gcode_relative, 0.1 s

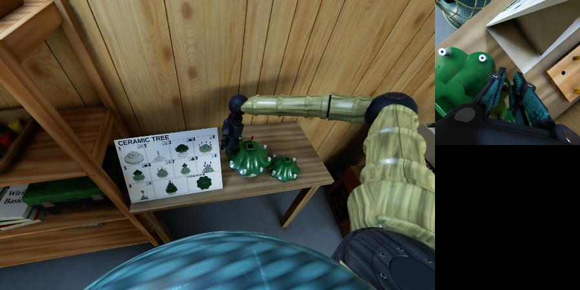R 691 -270 117, -11 22 -97, 91 42 0, 18. Base. Head -19 49. Camera 124 -26 848, 62 -21 -76, -32 -95 0

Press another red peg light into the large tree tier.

G91 G1 X0.1 Y-0.1 Z5.3 A0.0 B0.0 C0.0 S25.9
